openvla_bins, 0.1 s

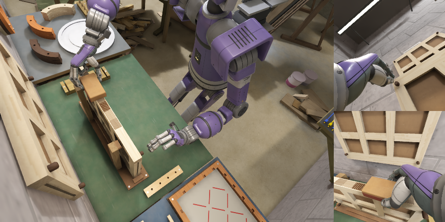R -295 -112 724, 16 83 53, -83 41 -39, 55, tips 15 13 124, 24 83 125, 7 83 125, -10 43 56. L -54 131 672, -81 45 -38, -13 48 86, 0, tips 16 -44 124, 24 -54 125, 6 -50 125, -10 -41 60. Base. Camera 927, 15 -50 -85

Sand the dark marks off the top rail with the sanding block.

119 116 133 128 128 128 107 128 128 128 128 128 128 128 128 128 128 128 128 128 128 128 128 128 128 2 128 128 128 128 128 128 128 128 128 128 128 128 128 128 128
